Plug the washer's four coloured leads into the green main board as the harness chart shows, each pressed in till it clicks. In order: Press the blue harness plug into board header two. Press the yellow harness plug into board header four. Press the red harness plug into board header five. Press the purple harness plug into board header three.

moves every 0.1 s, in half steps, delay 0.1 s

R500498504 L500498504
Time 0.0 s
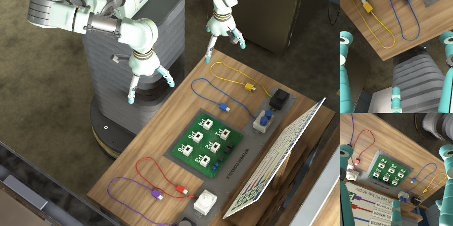C558 R472846498500600500555500583142t500418647i571541647m429541647e403776513 L534866553500600500444500417142t500582647i571459647m429459647e560813619

B499497500
B495490499
R496496501 B489481499
B483471498
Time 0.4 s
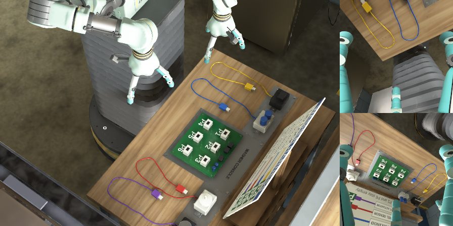C558 R471846498500600500556500583142t500418647i571541647m429541647e402776512 L533867553499600500444500417142t500582647i571459647m429459647e559813618

L486494497 B478461498
B473452497
B470446497
B467442497
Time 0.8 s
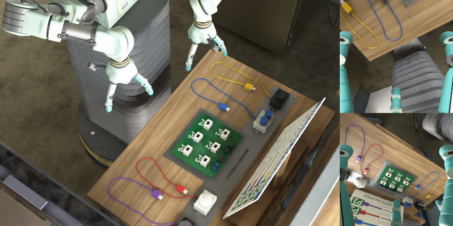C558 R451846489500600500556500583142t500418647i571541647m429541647e385776505 L514866543500600500444500417142t500582647i571459647m429459647e544813609

B466440497
B465438496
B466439496
B467441497
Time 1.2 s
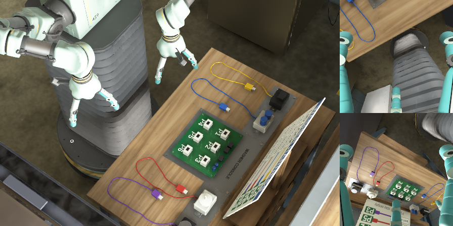C558 R425846476500600500557500582142t500418647i571541647m429541647e360776493 L488866530500600500443500418142t500582647i571459647m429459647e519813596

B469446497
B473452497
B477460497
B482468498
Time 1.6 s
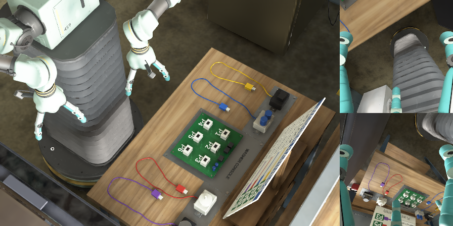C558 R401846465501600501558499582142t500418647i571541647m429541647e336776483 L465866518500600500442501418142t500582647i571459647m429459647e496813584

B487478499
B494488499
hold
hold
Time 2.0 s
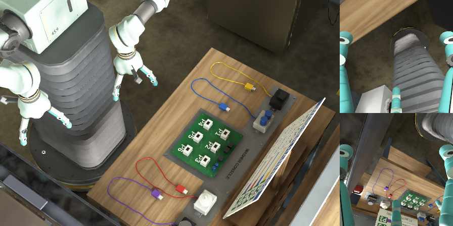C558 R393846461501600500558499581142t500418647i571541647m429541647e326776478 L457866514500600500442500419142t500582647i571459647m429459647e486814579

hold
hold
hold
hold
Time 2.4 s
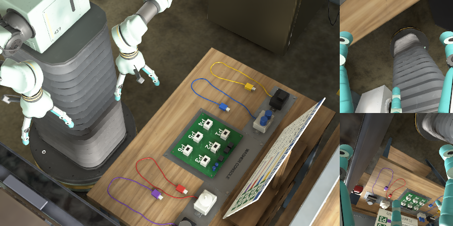C558 R394846461500600500558500582142t500418647i571541647m429541647e326776478 L458867514500600500442500418142t500582647i571459647m429459647e486813579

hold
hold
hold
hold
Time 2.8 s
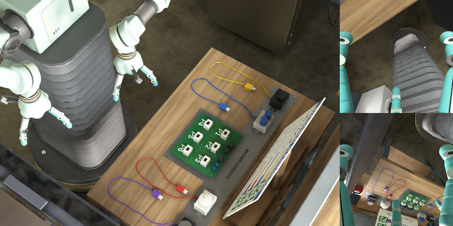C558 R393846461500600500558499581142t500418647i571541647m429541647e325776478 L457866514500600500442500419142t500582647i571459647m429459647e485813578

hold
hold
R497500503 L497498503
R499510503e507512497 L499510503e499514498
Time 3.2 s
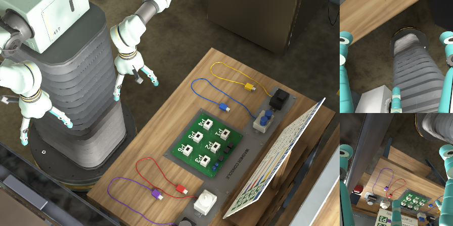C558 R393846461500600500558499581142t500418647i571541647m429541647e325776478 L457866514500600500442500419142t500582647i571459647m429459647e486813578

R501526504e507528497 L501526504e499530498
R501540504e507544497 L501542504e499546498
R500542504e506550498 L501544504e499550498
R499532503e506538498 L499532503e497538497
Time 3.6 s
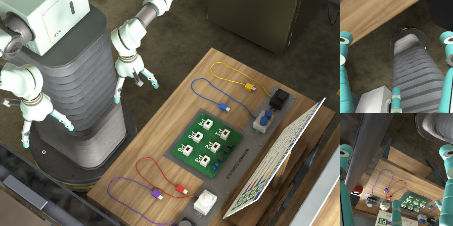C558 R394851461500600500558499581142t500418647i571541647m429541647e326780478 L458872514500600500442500419142t500582647i571459647m429459647e486817578

hold
hold
hold
hold
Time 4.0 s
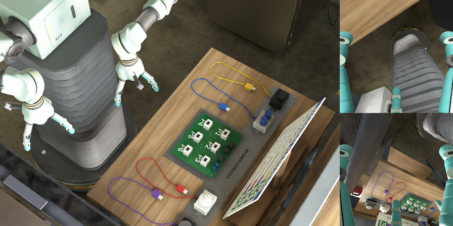C558 R393855461500600500558499581142t500418647i571541647m429541647e325784478 L458875514500600500442500419142t500582647i571459647m429459647e485822578

R500498504
hold
Rt500507500i494496500m506496500 L504498505500498500500t500492500i493504500m507504500
Rt500512500i490494500m510494500 L514498508499496498500t500488500i489506500m511506500
Rt500511500i490495500m510495500 L528500511497492497500t500489500i490506500m510506500
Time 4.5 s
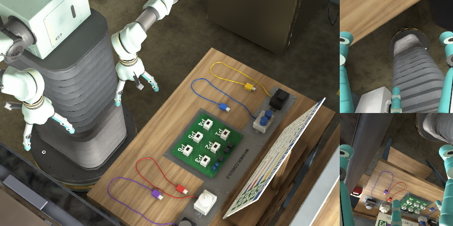C558 R393855461500600500558500581142t500420647i569540647m431540647e325784478 L458875514500600500442500418142t500580647i569460647m431460647e486822578

Rt500509499i491495499m509495499 L539500513496486495500t500492500i491505500m509505500
Rt500506500i491495500m509495500 L546502514493482494500t500494500i490506500m510506500
Rt500505500i491494500m509494500 L551504517493478492500t500495500i490506500m510506500
Rt500505500i490494500m510494500 L557506519492474490500t500494500i491505500m509505500
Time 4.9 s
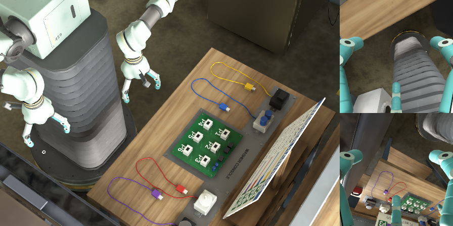C558 R393855461500600500558499581114t500434647i556532647m444532647e325784478 L463875515502600499448500415114t500566647i556468647m444468647e488822582

Rt500507500i490494500m510494500 L561508519489470489500t500493500i490506500m510506500
Rt500508500i490494500m510494500 L564510520489466489500t500492500i490506500m510506500
Rt500508500i490494500m510494500 L562512521487464488500t500492500i490506500m510506500
Rt500508500i490494500m510494500 L562514521485462489500t500491500i490506500m510506500
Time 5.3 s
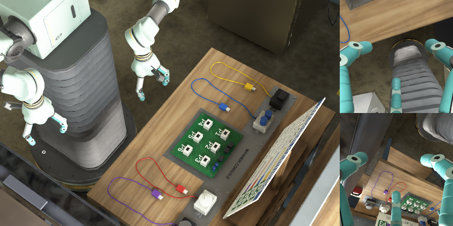C558 R393855461500600500558499581090t500442647i544525647m456525647e325784478 L474877518509599494463498407090t500558647i543475647m457475647e492823588

Rt500508500i489494500m511494500 L562514521483460489500t500491500i490506500m510506500
Rt500508500i489494500m511494500 L561514519481460490500t500492500i489506500m511506500
Rt500511500i489494500m511494500 L559514520481460490500t500489500i489506500m511506500
Rt500512500i490494500m510494500 L557518519481460490500t500488500i490506500m510506500
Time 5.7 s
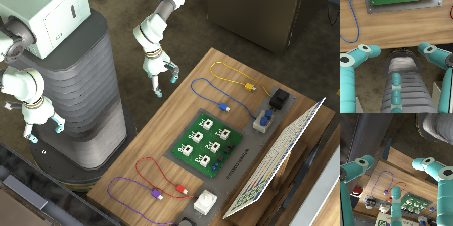C558 R393855461500600500558499581064t500452647i531518647m468518647e325784478 L484879521517598488484490402064t500547647i532482647m468482647e496826595

Rt500512500i495497500m505497500 L557520519479460491500t500487500i495503500m505503500
Rt500513500i496498500m504498500 L557520519477460492500t500487499i497502499m503502499
Rt500507499i498499499m502499499 L557520519477460492500t500496499i494503498m506503498
Rt500507497i488493495m512493495 L555520520476460492500t500488495i482511491m518511491
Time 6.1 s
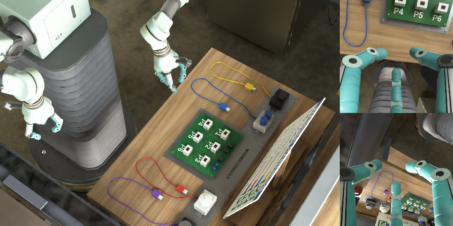C558 R393855461500600500558499581041t500467647i523513647m477513647e325784478 L495883523526595481507479402040t500531647i523487647m477487647e499831602

Rt500503500i499500500m501500500 L554522518476460492500t500497500i499500500m501500500
Rt500505499i494497498m506497498 L554526518474462495500t500488497i490506495m510506495
Rt500515495i484491491m516491491 L554528518474462495500t500503502i509495504m491494504e512556532
Rt500499501i503501501m497501501 L556530517473464496500t500502502e510558532
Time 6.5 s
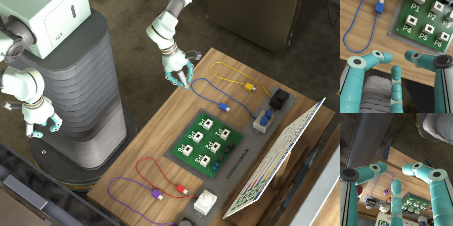C558 R393855461500600500558499581028t500474646i517510645m483510645e325784478 L504887526534591475528465411021t500523645i514492643m486492643e502837608

Rt500496503i509505504m491505504 L556530517473464496500m491495504
L555532515473466496500
L553534514473468497500e505542535
L550536513473470497500e503538531
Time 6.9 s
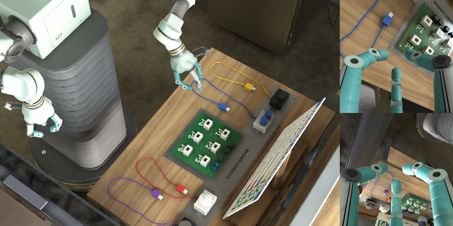C558 R393855461500600500558499581030t500475647i519511646m481511646e325785478 L514892528542585470544451425033t500525647i521488646m479488646e503846614

L550538513476472499500e502534527
L547542512476474499500e501534525
L544542509478478500500e500528517
L539540506480480499500e499532513
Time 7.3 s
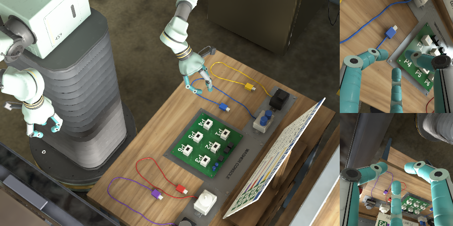C558 R393855461500600500558499581033t500474647i521512647m479512647e325784478 L523899529549580465555441441033t500525647i521488646m479488647e504852620

L534542504482484498500
L527540504487488499500
L523538500491492499500
L519532499
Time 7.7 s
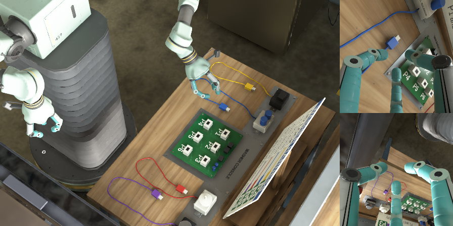C558 R393855461500600500558500581033t500474647i521512647m479512647e325785478 L529906530553576462561435454033t500525647i521488646m479488647e504858622

L512530498
L508522499
hold
L501502502
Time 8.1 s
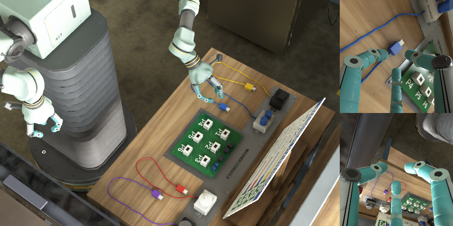C558 R394855461500600500558500581033t500474647i521512647m479512647e325785478 L532912529553576462562435456033t500525647i521488646m479488647e503862622

hold
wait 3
R498494505 L499496503
L498494505
hold
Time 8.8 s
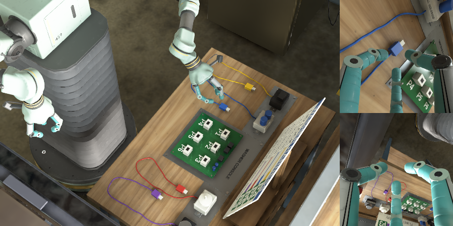C558 R393855461500600500558500581033t500474647i521512647m479512647e325785478 L532912529553576462561435456033t500525647i521488646m479488647e503863622

hold
hold
hold
L509506495497500497500
L517514487493498492500e499498487
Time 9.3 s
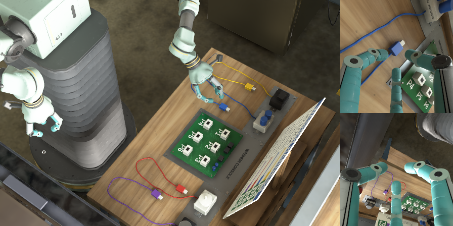C558 R393854461500600500558500581033t500474647i521512647m479512647e325784478 L532912530553576462561435456033t500525647i521488646m479488647e503862622

L523524482491498488500e501480476
L525526482491498487500e504454471
L524524484491500488500e503460473
L520522486e500476472
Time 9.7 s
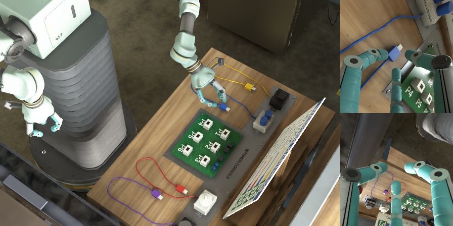C558 R393854461500600500558500581033t500474647i521512647m479512647e325784478 L536915527558571460558430459033t500525647i521488646m479488647e503860620

L518518491497500497500
L512514493
hold
L500504500
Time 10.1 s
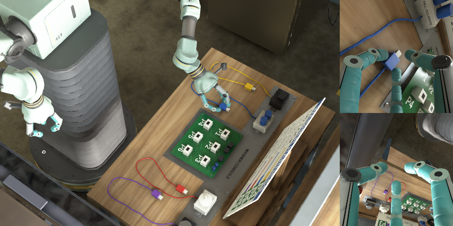C558 R393854461500600500558499581033t500474647i521512647m479512647e325784478 L539919524560568458556427461033t500525647i521488646m479488647e503857616

hold
hold
Lt500491500i493504500m507504500
L500500504t500497499i497501499m503502499
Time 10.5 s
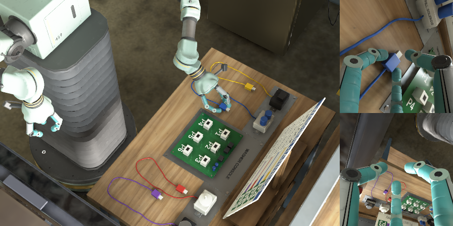C558 R393854461500600500558500581033t500474647i521512647m479512647e325784478 L539920524560568458556427461033t500524647i521488646m479488647e503858616

Lt500489496i487507494m514508494
L500500504t500482491i477513487m523513486
Lt500478488i471516481m529516480
Lt500486492i472512482m528512482
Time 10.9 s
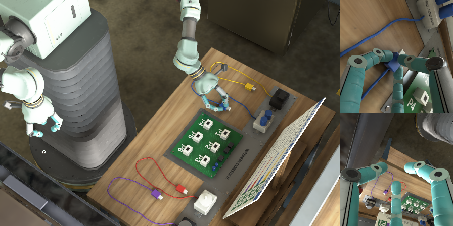C558 R393854461500600500558500581033t500474647i521512647m479512647e325784478 L540920524560568458556427461012t500508641i516496644m484497644e503858616

Lt500492495m529510481
Lt500493496
Li472509482m529509481
hold
Lt500494497
L499494503
L498480501502502499500i471509482m530508481
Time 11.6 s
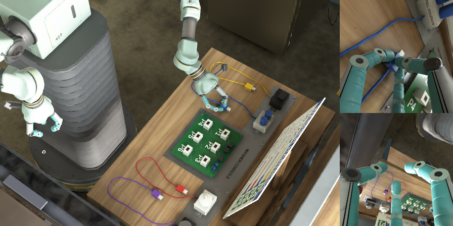C558 R393854461500600500558500581033t500474647i521512647m479512647e325784478 L540920524560568458556427461010t500506640i516496644m484497644e503858616

L497462499505506496500
L498444494517520489500i471508481
L496434489531534481500
L493430481544548475500m530508480
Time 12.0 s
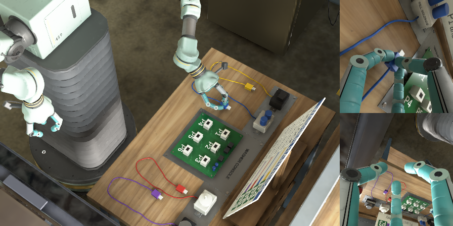C558 R393854461500600500558500581033t500474647i521512647m479512647e325784478 L539916524560568458553427457010t500506640i516496644m484497644e503854616

L490432474551556470500i470508481
L490440469556562468500t500495497m531508480e487418449
L490444463557566465500e481416445
L489450461559570464500i470507480e477424440
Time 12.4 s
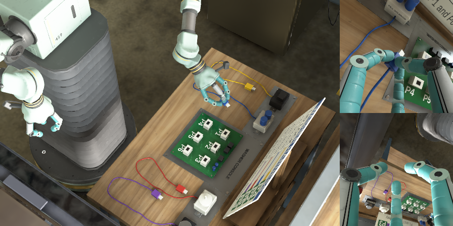C558 R393854461500600500558500581033t500474647i521512647m479512647e325784478 L538905520558570459524437426010t500506640i516496644m484497644e503841611

L489456459559570464500t500495498m531507480
L488462458562572466500
L487466456559572464500t500496498
L486470454559574464500i469508480m532508479
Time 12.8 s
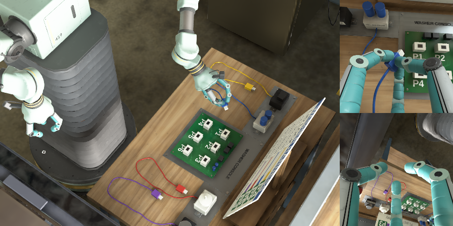C558 R393854461500600500558500581033t500474647i521512647m479512647e325784478 L537899513557572460484462409009t500506640i515496644m484497644e499829601

L486474454559574464500
L486478454560576466500i469508479
L488480451558576467500m532507479e472498444
L487486449556576468500t500497499
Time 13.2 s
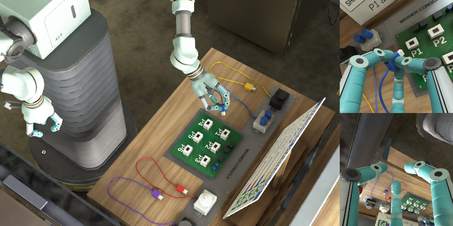C558 R393854461500600500558500581033t500474647i521512647m479512647e325784478 L535894504555575462438506422009t500506640i515496644m484497644e493822591

L486490447556576468500
L484496448554576468500
L484500446552574469500
L484506446551574470500t500490494i472512482m529511482
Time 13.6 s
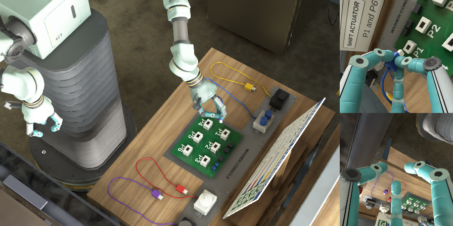C558 R393854461500600500558500581033t500474647i521512647m479512647e325784478 L532892495552577463416540463010t500506641i515496644m484497644e488822582

L484512446549572471500
L485522450547568471500m530511481
L486530452541562473500t500489494i471511481
L489540461534554478500m530511480e474572450
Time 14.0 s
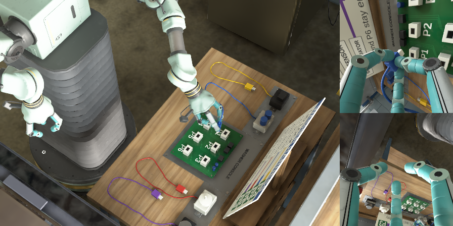C558 R393854461500600500558500581033t500474647i521512647m479512647e325784478 L530895485550579465419557513009t500506641i516497645m484497645e482827571

L491544471528544483500
L494544485517528489500t500489493i470512480
L495538493
L497522499
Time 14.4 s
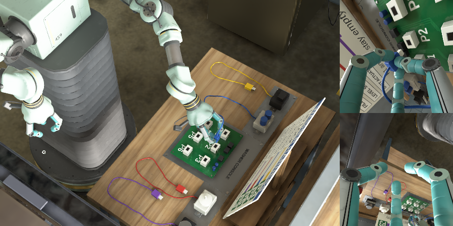C558 R393854461500600500558499581033t500474647i521512647m479512647e325784478 L528902479549580465434560544009t500505641i516497645m484497645e478837565

L496510501
hold
L498498505
hold
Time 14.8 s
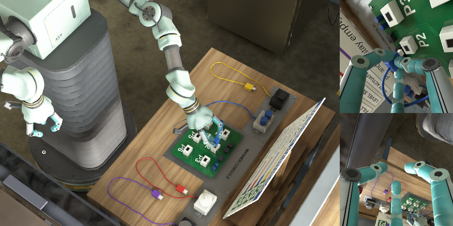C558 R393854461500600500558500581033t500474647i521512647m479512647e325784478 L528906478549580465435560546009t500505641i516497645m484497645e477839564

hold
hold
L498496507
hold
hold
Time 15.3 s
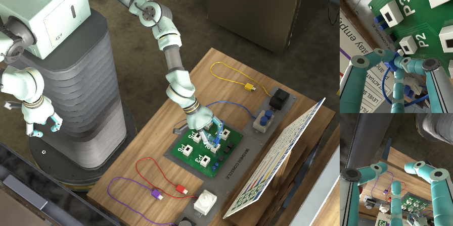C558 R393854461500600500558499581033t500474647i521512647m479512647e325784478 L528906478549580465435560546009t500505641i516497645m484497645e477839564

hold
L497502510
L496506512
L498510511
L497510510
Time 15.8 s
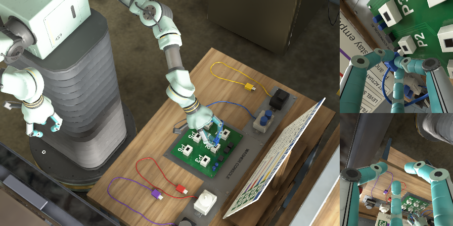C558 R393854461500600500558499581033t500474647i521512647m479512647e325784478 L528906479549580465435560546009t500505641i516497645m484497645e478839564

L498510507
L498508505
L498508505
L497506503
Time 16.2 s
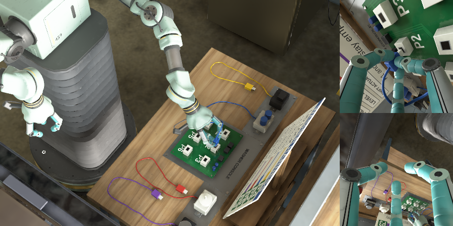C558 R393854461500600500558500581033t500474647i521512647m479512647e325784478 L528908479549580465435560546009t500505641i516497645m484497645e479840565

L498506505
L498508505
hold
hold
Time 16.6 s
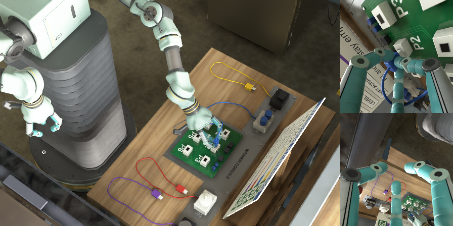C558 R393854461500600500558499581033t500474647i521512647m479512647e325784478 L528909479550579465435561546009t500505640i516496645m484497645e478841565

L500506504503500501500
hold
hold
hold
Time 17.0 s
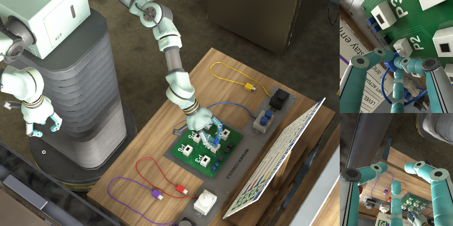C558 R393854461500600500558499581033t500474647i521512647m479512647e325784478 L528909479550580465435561546009t500504640i516496645m484496645e478841564

L498500505
L498492505
L498484505
L500480504
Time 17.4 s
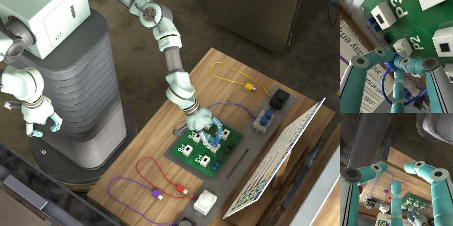C558 R393854461500600500558499581033t500474647i521512647m479512647e325784478 L528909479549580466435560546009t500505640i516496645m484497645e478841564

L498480505
hold
hold
hold
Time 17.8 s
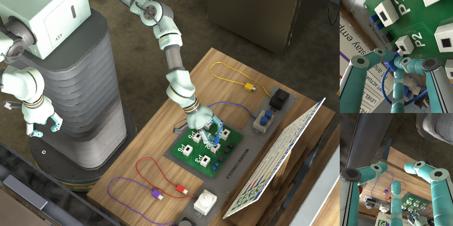C558 R393854461500600500558500581033t500474647i521512647m479512647e325784478 L528907479549580466435560546009t500505641i516496645m484497645e478839565

hold
L500500500
L500504500
L498506501
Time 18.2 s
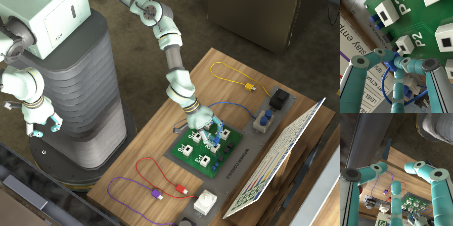C558 R393854461500600500558499581033t500474647i521512647m479512647e325784478 L528907479549580466435560546009t500505641i516496645m484497645e478839565

L499506503
L499504503
L500504504
L498506505
